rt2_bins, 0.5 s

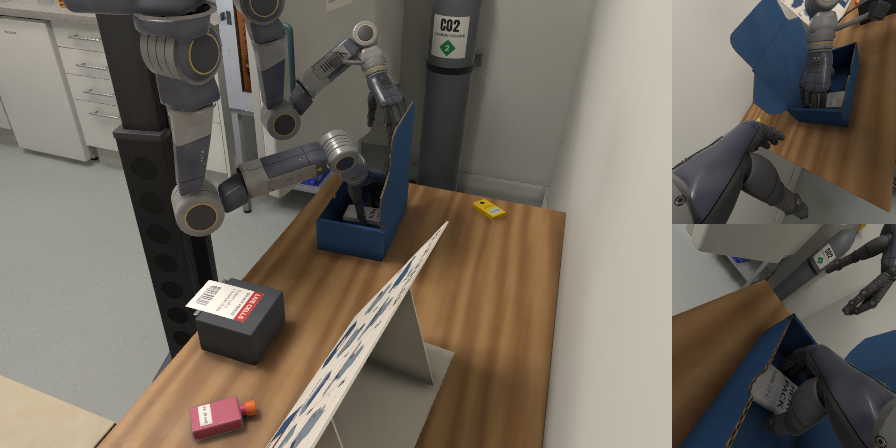R 369 41 821, 24 -3 -97, 15 99 0, 69, tips 15 4 124, 21 88 125, 4 89 125, -12 89 122, -27 88 109. L 372 254 938, 0 0 -100, -63 78 0, 96, tips 15 9 124, 21 -102 126, 4 -102 126, -13 -102 122, -28 -101 104. Base. Camera 490 -1038 1507, -15 82 -56, 98 18 -1

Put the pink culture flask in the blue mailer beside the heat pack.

0 127 123 173 128 128 126 73 128 129 128 128 128 128 128 128 128 128 128 128 128 128 128 128 128 128 128 128 128 0 128 128 128 128 128 128 128 128 128 128 128 128 128 128 128 128 128 128
